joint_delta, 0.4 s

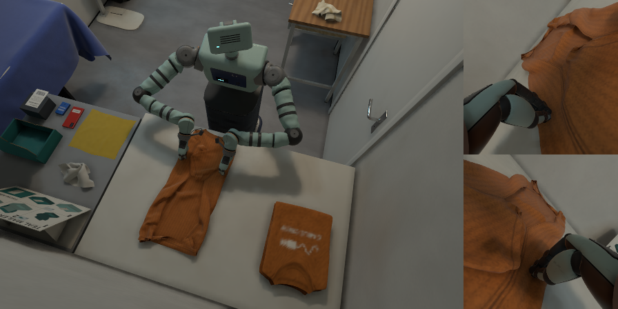R joints 71 52 -63 119 58 -99 112, 551 -115 18, 16 0 -99, 99 0 16, 0, tips 11 37 104, 18 36 103, 4 39 105. L joints 76 50 -68 113 59 -96 112, 569 101 18, 15 0 -99, -99 0 -15, 0, tips 13 -39 104, 19 -43 105, 6 -39 105. Torso joints 155. Base. Camera 1036 278 1315, -40 -11 -91, -29 96 1

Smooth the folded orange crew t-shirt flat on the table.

R497503501498498514490500t505522490i497486493m500493496 L500499500497499503498501t502479489i497516492m498506496 B500500500
